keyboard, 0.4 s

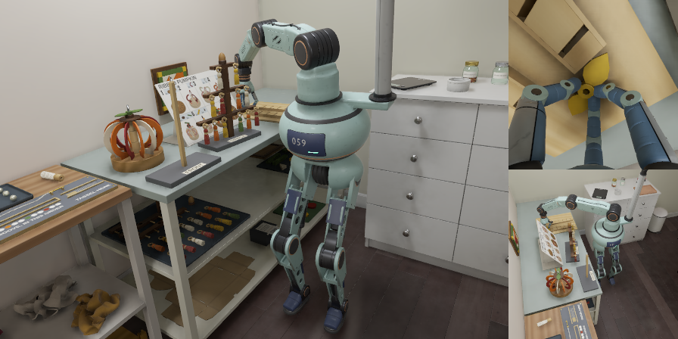R -74 499 1948, 0 100 0, -96 0 28, 13, tips 0 -27 147, 6 5 146, -7 5 146. Base. Camera 1283, -3 40 92, 100 7 0

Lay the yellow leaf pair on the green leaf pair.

> r5 x13
